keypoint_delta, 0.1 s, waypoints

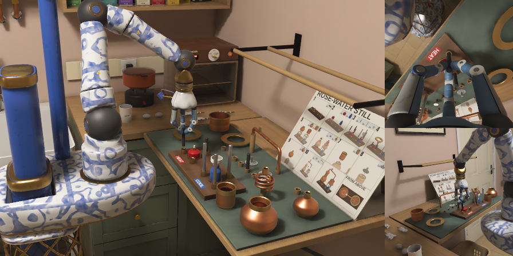R -15 587 1397, 1 100 1, 80 -1 60, 6, tips 0 -11 146, 11 6 146, -9 5 146. Base. Camera 708, 1 38 92, 100 -3 0

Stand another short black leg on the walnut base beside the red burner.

R502515501502500503492500495t500511494i485491491m515491490 B500500500
